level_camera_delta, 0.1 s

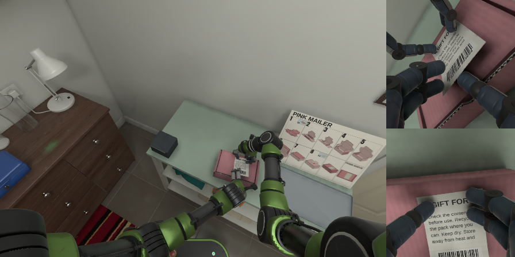R 255 905 439, 0 100 4, 95 1 -32, 34, tips 0 -27 146, 12 25 147, -12 25 146. L 216 892 347, 23 50 84, 34 77 -55, 13, tips 0 16 145, 12 -14 147, -12 -14 146. Base. Head 0 54. Camera 987, -1 82 57, 100 1 0

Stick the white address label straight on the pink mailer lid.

R500503500500500499501t500498500i500501500m500500500 L491499477500500500499t500499500i500500500m500500500 B500500500
